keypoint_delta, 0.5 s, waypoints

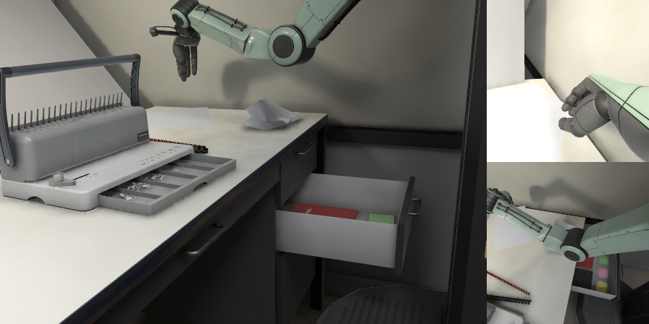R -200 154 1611, -3 96 26, -12 -26 96, 15, tips 20 39 149, 27 73 150, 5 74 150, -16 74 145. Camera 619, -1 27 96, 100 3 0

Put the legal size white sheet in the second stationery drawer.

R499547504500501492499500500t500500500i500501500m500500500r500501500
